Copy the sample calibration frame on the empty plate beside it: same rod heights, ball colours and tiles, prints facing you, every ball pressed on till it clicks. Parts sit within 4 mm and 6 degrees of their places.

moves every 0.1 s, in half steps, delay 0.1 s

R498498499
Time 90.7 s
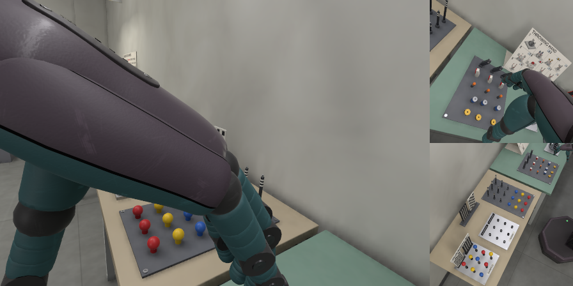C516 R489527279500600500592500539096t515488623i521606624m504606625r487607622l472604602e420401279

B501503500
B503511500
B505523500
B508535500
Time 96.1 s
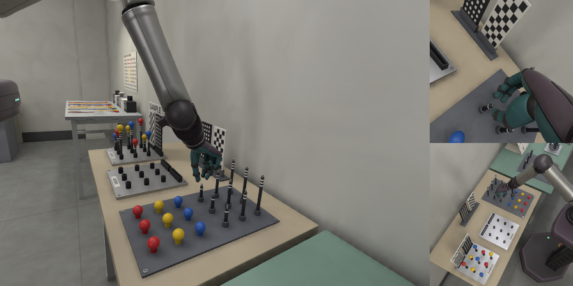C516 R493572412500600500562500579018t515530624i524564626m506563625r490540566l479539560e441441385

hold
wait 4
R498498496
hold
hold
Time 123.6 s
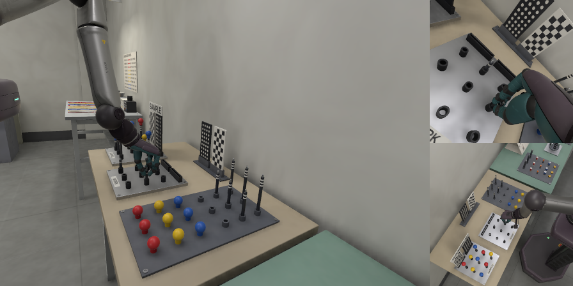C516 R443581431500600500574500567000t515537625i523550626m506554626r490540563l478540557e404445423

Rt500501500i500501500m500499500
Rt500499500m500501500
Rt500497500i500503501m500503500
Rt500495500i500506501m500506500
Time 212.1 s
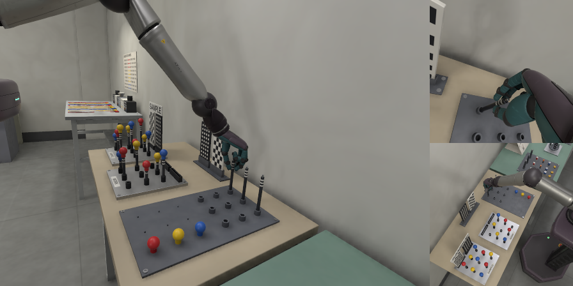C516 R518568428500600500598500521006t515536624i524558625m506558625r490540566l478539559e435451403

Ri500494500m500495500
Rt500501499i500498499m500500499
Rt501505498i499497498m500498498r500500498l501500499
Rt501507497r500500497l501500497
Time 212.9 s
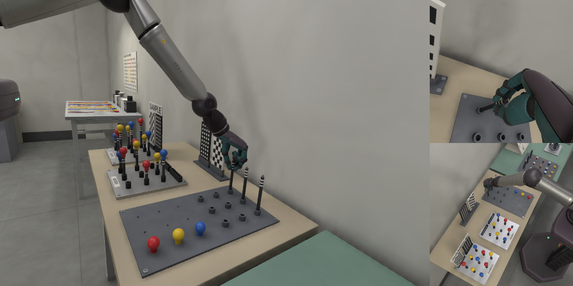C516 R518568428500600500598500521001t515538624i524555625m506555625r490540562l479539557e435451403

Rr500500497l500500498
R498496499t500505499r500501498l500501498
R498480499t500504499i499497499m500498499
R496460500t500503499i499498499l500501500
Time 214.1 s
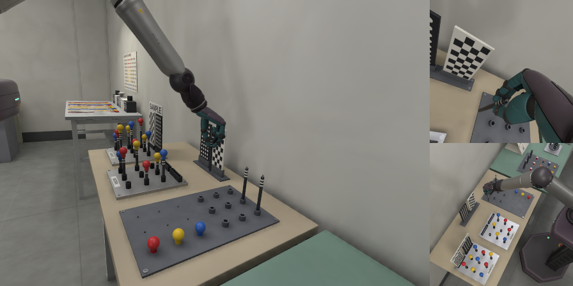C516 R494551440500600500593500538003t515537625i524555626m507555626r490541562l479540557e418431405

R386474553500470500500
R386478553500470500500
R385480555500470500500
R385482555502472501500r500500501
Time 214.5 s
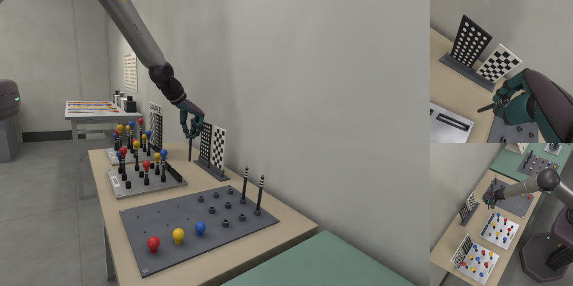C516 R474547450501600500585499553003t515537624i524555626m507555626r490541562l479539557e408424405

R383484554501472503500
R385488555501470503500
R385492555500470500500
R387496554500470500500
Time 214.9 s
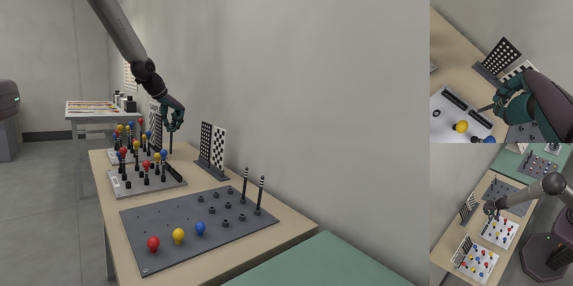C516 R455545460500600500574500567003t515537624i524555626m507555626r490541563l479539557e400420406

R397504546500472500500
R416510539500472500500
R444516524
R469520511500490500500
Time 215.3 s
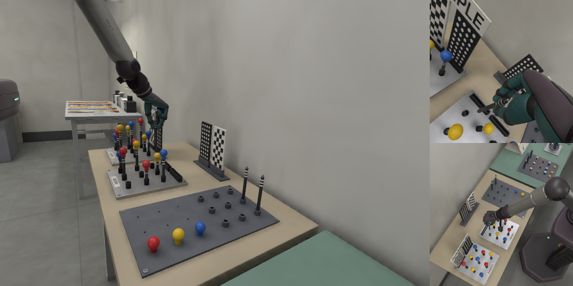C516 R440547468500600500562500578003t515537624i524555626m507555626r490541563l479539557e394420409

hold
hold
R499500497502500501500
hold
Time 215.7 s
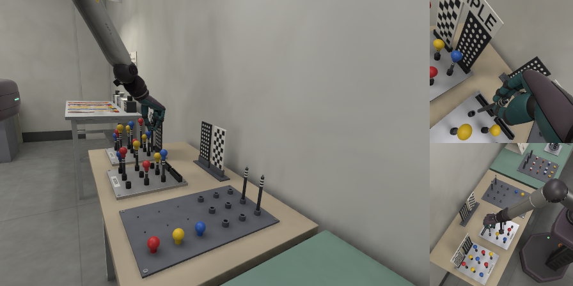C516 R438549468500600500561500579003t515537624i524555626m507555626r490541563l479539557e394421410

hold
R499526497
R498550499
R498564499e508548540
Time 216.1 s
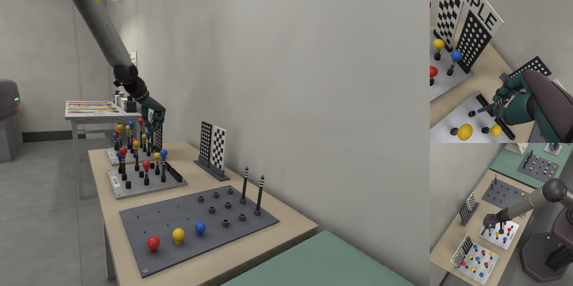C516 R438552468500600500561500579003t515537624i524555626m507555626r490541563l479539557e396424412

R500554500e504544535
R499540497
R498532496
R498530496
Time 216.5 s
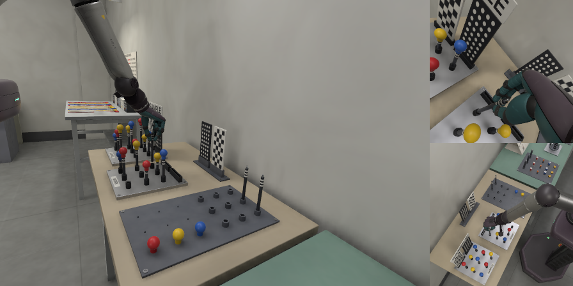C516 R438561468500600500561500579003t515537624i524555626m507555626r490541563l479539557e397430417

R499530497
R499528497
R499522497
R499512497
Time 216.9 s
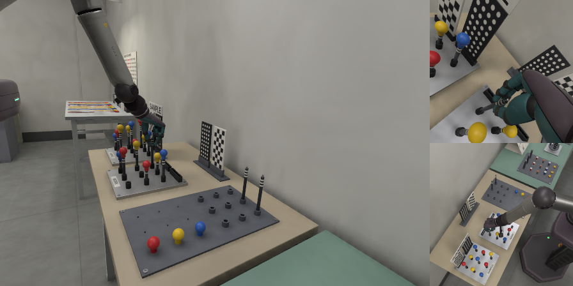C516 R438566469500600500561500579003t515537624i524555626m507555626r490541563l479539557e398434419

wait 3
Rt500501500i500499500m500499500
Rt500501500i500499500m500499500
Rt500498500i500502500m500502500
Rt500496500i500505500m500505500
Rt500492500i501510500m500510500r500500501l500500501
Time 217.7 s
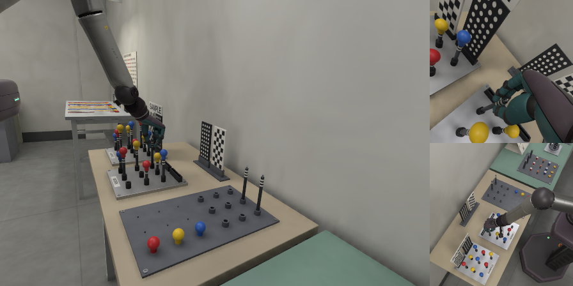C516 R438567468500600500562500579004t515536624i524556626m507556626r490541563l479539557e398434420

Rt500494500i500508500m500508500r500500502l500500502
Rt500497500i500504500m500504500
Rl500500502
Rr500499501
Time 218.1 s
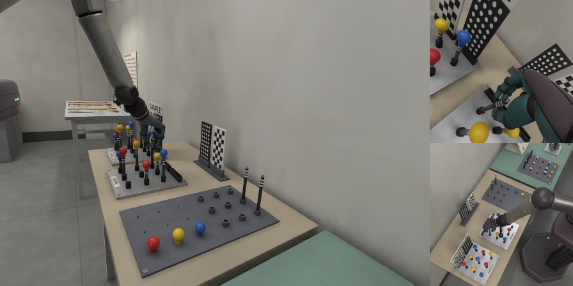C516 R438567468500600500562500579019t515530624i524564626m507564626r490541565l479539559e398434420

hold
R499486497
R499466497
R504440493
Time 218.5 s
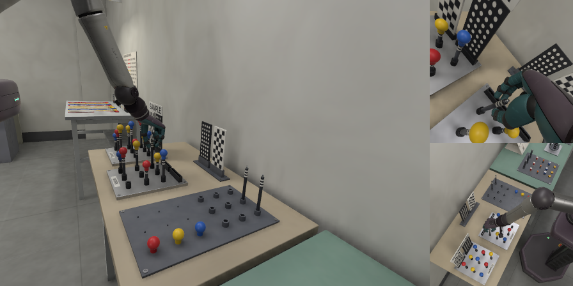C516 R438566468500600500562500579018t515530624i524564626m507564626r490540566l479539559e397433419

R516418486
R539412473500504500500
R569424454500512500500
R596446438500520500500
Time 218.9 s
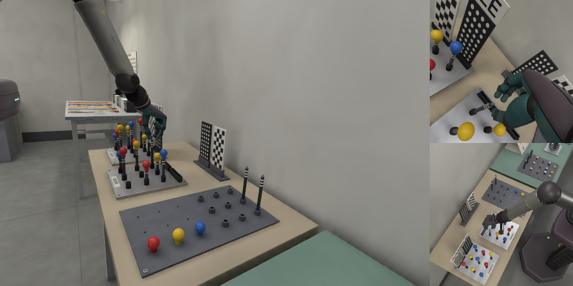C516 R442553466500600500562500578018t515530624i524564626m507564626r490540566l479539559e399423409

R611464430500524500500
R614474428500526500500
R615482426500526500500
R617486425500526500500
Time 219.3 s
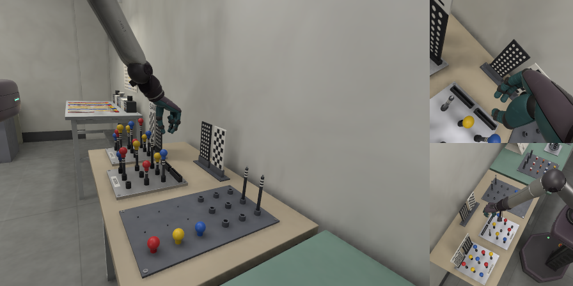C516 R461547455500600500573500569018t515530624i524564626m507564626r490540566l479539559e409420401

R617492425500526500500
R617496425500526500500
R617498425500526500500
R617500425500526500500
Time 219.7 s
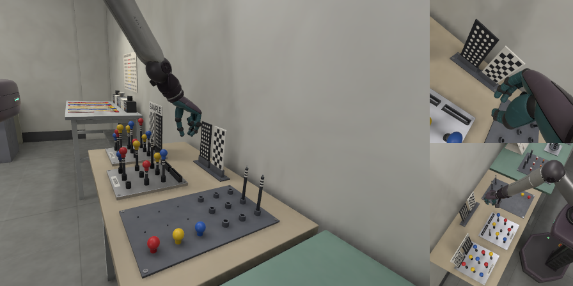C516 R481546442500600500582500557018t515530624i524564626m507564626r490540566l479539559e419422394

R617502425501526498500
R615506426501526498500
R615508426499526497500
R615512426498526499500
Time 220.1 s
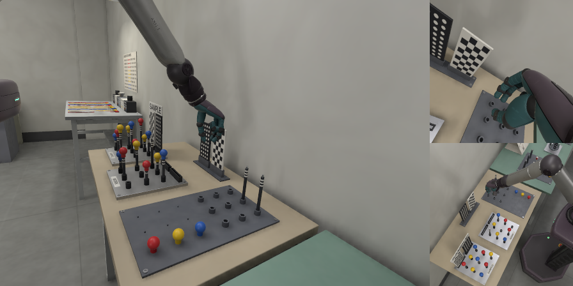C516 R501546430500600500590500543018t515530624i524564626m507564626r490540566l479539559e429427388

R615518426500526500500
R608522431500526500500
R592526440501526498500
R567526455501522498500
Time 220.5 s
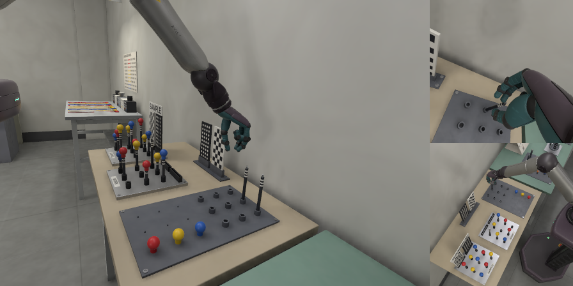C516 R520550418499600500596501529018t515530624i524564626m507564626r490540566l479539559e438436385

R539526473
R519520486
R504512493
hold
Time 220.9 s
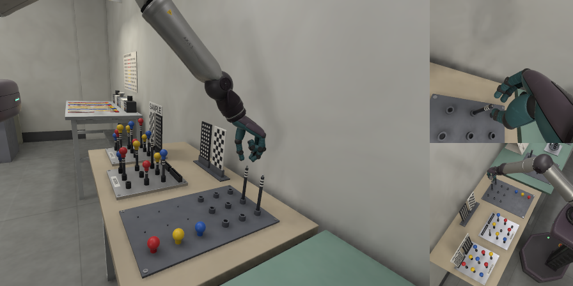C516 R527554413500600501598500521018t515530624i524564626m507564626r490540566l479539559e441441386

hold
hold
hold
R498538499
R498574499t500501500i499498500m500499500
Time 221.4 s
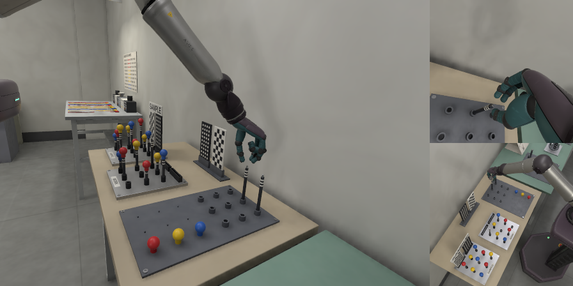C516 R527555413500600501598500521018t515530624i524564626m507564626r490540566l479539559e441441386

R497586498t500506499i499496499m500497499r500500499l500500499
R498564499t500501500i500498500m500499500r499500500l501500500
R498530499t500501500m500499500
Rr500500501l500500501
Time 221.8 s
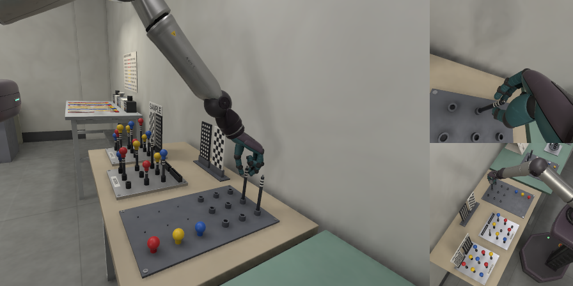C516 R527567413500600500598500521013t515533624i524561625m507562625r490540565l479539559e444450388

hold
Rt500505500i500494500m500495500
hold
Rt500505500i500493500m500494500
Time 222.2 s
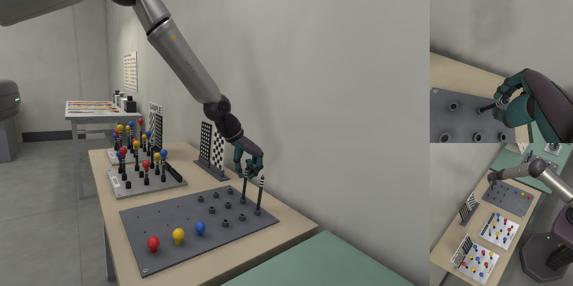C516 R527568413500600501598500521010t515534624i524559626m507560626r490540566l478539560e444450388

Rt500505500i500493500m500494500
Rt500503500m500494500
Rt500503499i499497499m500498499l501500499
Rt501507497i498497498m499498498r500500497l501500497
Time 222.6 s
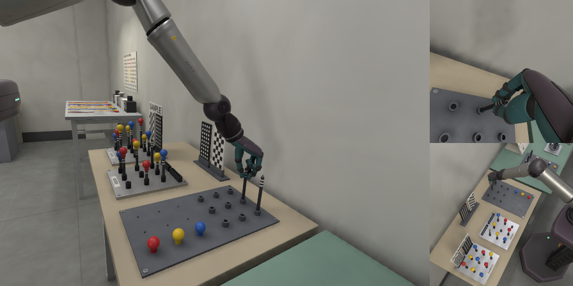C516 R527568413500600501598500521002t515537625i525553627m507555627r490540566l478539560e444450388

Ri499499498
Rt501510498i500498499m499496499r500500497
Rt501508499m500496499r500500497l500500498
Rt501506499i499496499
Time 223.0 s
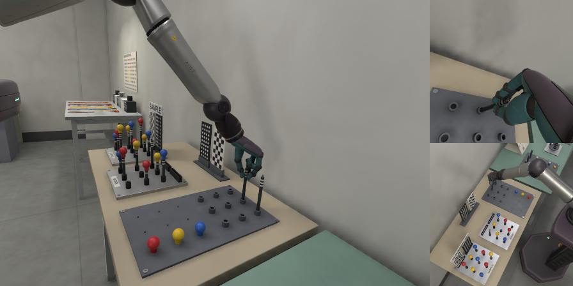C516 R527568413500600501598500521000t515539624i524552626m506555626r490540563l479539557e444450388

Rm500495498r500501498l500501498
hold
hold
R499480497
R497456498
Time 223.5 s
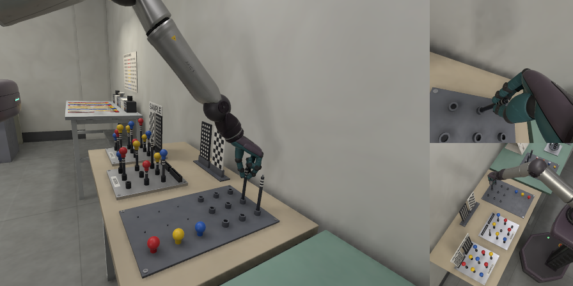C516 R527568413500600501598500521000t515538625i524552626m506554626r490540561l479540555e444450388

R489426502t500505498i499497499m500496498
R474406507
R450400516500492500500m500497499l500500501
R427404522500484500500t500504499r500500501
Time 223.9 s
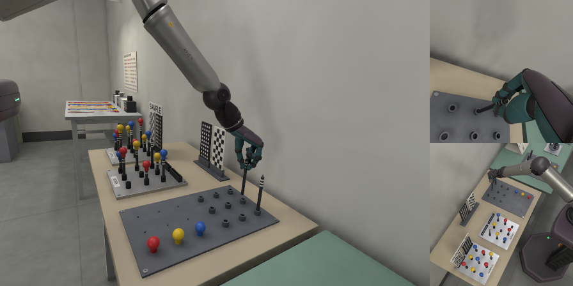C516 R525556414500600501598500521000t515538624i524552626m506554626r490541561l479540555e438439387

R405416530499478502500
R393426534499476502500i499498499l500499501
R387438537499476502500m500497498
R383448539500476500500r500500501
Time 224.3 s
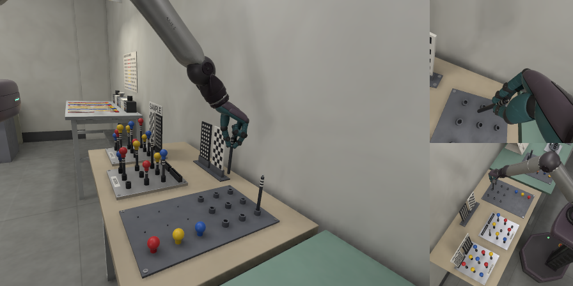C516 R509542419500600500594500533000t515538625i524552626m506554626r490540562l478540556e427423385

R381456538500476500500
R378462539500476500500
R377466538499478502500
R374472538499478502500
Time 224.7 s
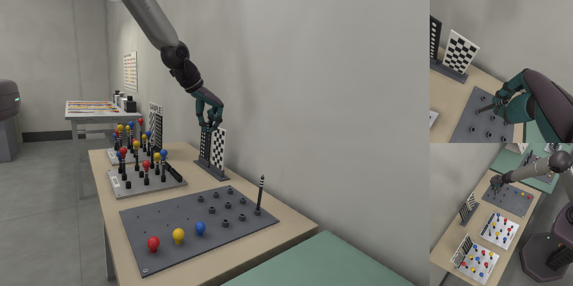C516 R489534427501600500589499546000t515538625i524552626m506555626r491540563l478539556e415413384

R375476539501478503500
R374482541502476501500l501500501
R374488541502476501500
R373496540500476500500
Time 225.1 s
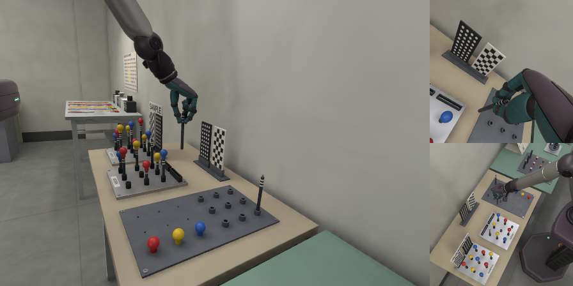C516 R468531434500600500582500558000t515538625i524552626m506555626r491540563l479539557e403407385

R373506540499476502500
R374516538500476500500
R382536536500476500500
R394556532500476500500
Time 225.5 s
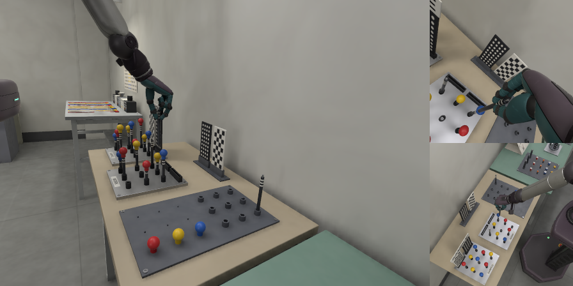C516 R446532442500600500573500569000t515538625i524552626m506555626r491540563l479539557e392406390

R427572522499476502500
R458576511500478500500e529544554
R485564502502486501500e536540544
R495546497502492501500
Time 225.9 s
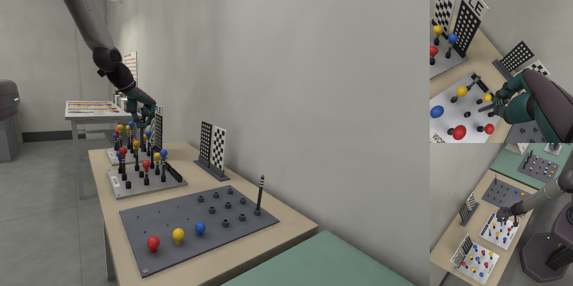C516 R434544446500600500563500578000t515538625i524552626m506555626r491540563l479539557e395412399

hold
R498508496
R499500497
hold
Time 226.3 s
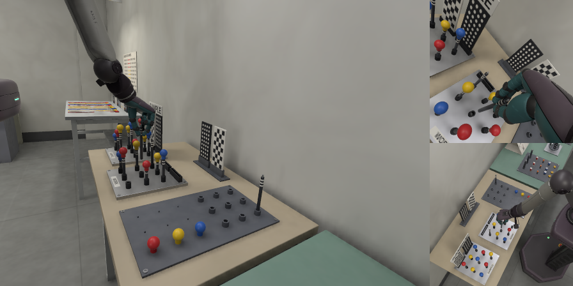C516 R434548446500600500561500579000t515538625i524552626m506555626r491540563l479539557e397414401

hold
R499526497
R498552496
R498564496
R498556499
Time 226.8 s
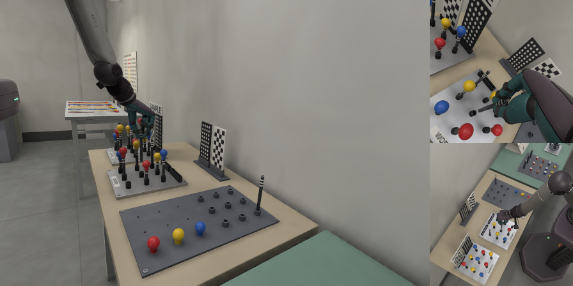C516 R434554445500600500561500579000t515538625i524552626m506555626r491540563l479539557e399420406

R499540497
R498532496
R498530496
R499530497
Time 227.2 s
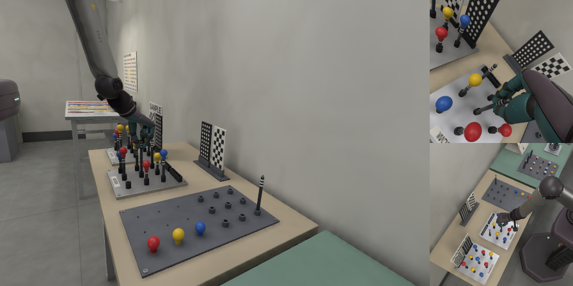C516 R434561446500600500561500579000t515538625i524552626m506555626r491540563l479539557e401425411

R499528497
R501522498
hold
hold
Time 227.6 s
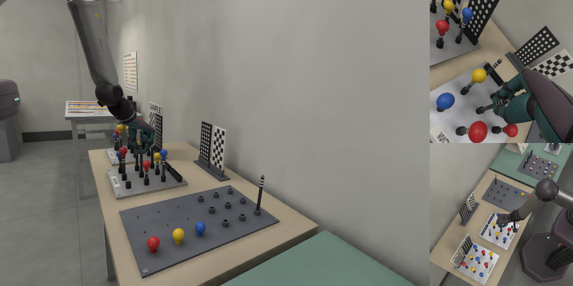C516 R434566446500600500561500579000t515538625i524552626m506555626r491540563l479539557e402429414

R498500496
hold
hold
hold
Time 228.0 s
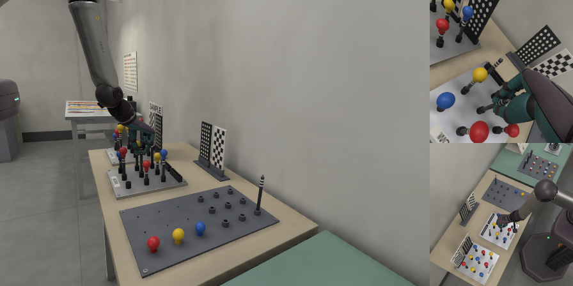C516 R434567446500600500561500579001t515538625i524552626m506555626r491540563l479539557e402429414

Rt500503499m500498499
Rt500501500i500499500m500499500
Rt500499500i500501500m500501500
Rt500497500i500503500m500503500
Rt500495500i500508501m500505500
Rt500491499i501513500m500510499r500500501l500500501
Rt500494499i500510499m500507499r500500502l500500502
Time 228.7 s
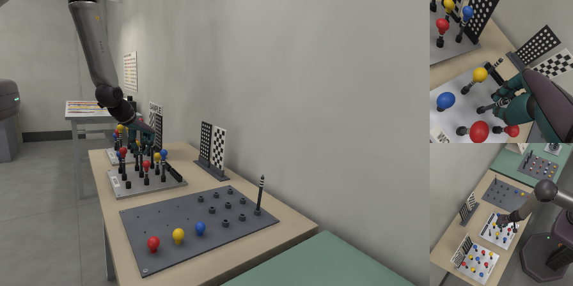C516 R434567446500600500561500579012t515533625i524559627m506560626r491540563l479539557e402429414

Rt500497500i499505499m500504500
Ri499500499r500500502
Rm500499500
Ri500499500
hold
R499494497
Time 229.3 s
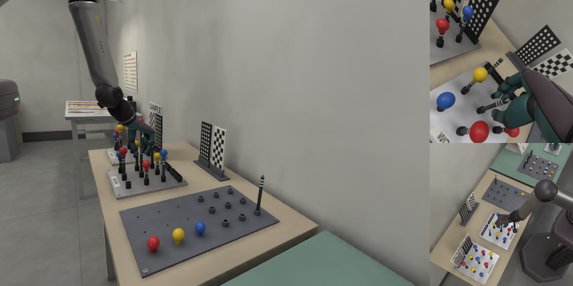C516 R434567446500600500561500579019t515530625i524564625m506563625r491540566l479539559e402429414

R499476497
R501456498
R510428492
R525412487500502500500
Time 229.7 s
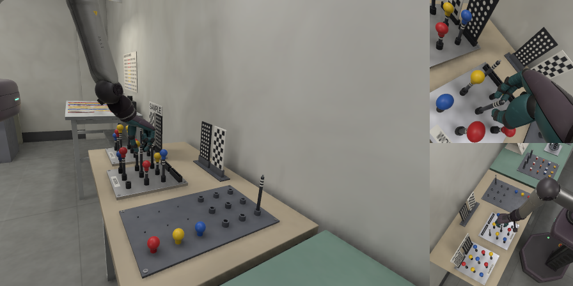C516 R434561445500600500561500579018t515530625i524564625m506563625r491540566l479539559e401424410

R556414472500508500500
R585430459500516500500
R609450448500520500500
R618462445500522500500
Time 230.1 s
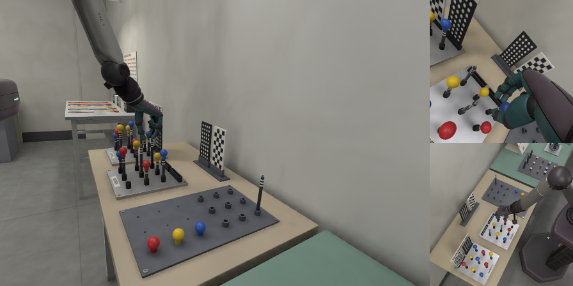C516 R447548440500600500567500574018t515530625i524564625m506563625r491540566l479539559e405415397

R622472442500524500500
R622476442500524500500
R623482441500524500500
R623486441500522500500
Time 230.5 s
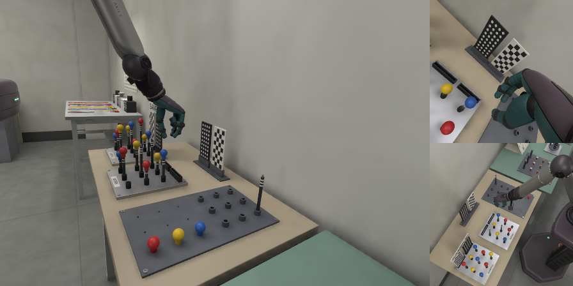C516 R468544430500600500576500565018t515530625i524564625m506563625r491540566l479539559e415414386

R623490441501524498500
R623492441501524498500
R623494441501524498500
R623498441500524500500
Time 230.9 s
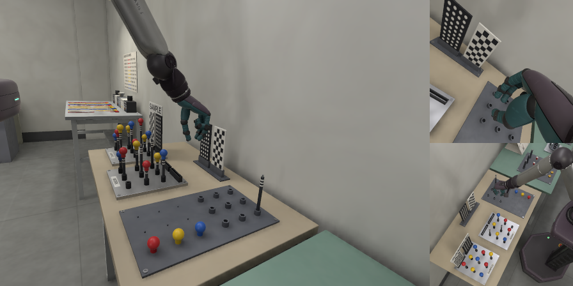C516 R489543421500600500585500553018t515530625i524564625m506563625r491540566l479539559e425418378

R623500441500524500500
R623504441500522500500
R622508442501522498500
R622512442501524498500
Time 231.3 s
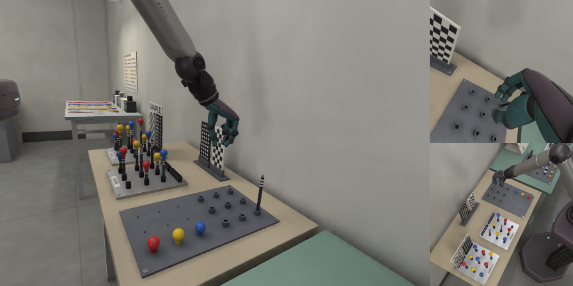C516 R510544411499600500591501541018t515530625i524564625m506563625r491540566l479539559e435425370

R619520443501524498500
R616526444498524499500
R599536452498524499500
R579542462499522497500
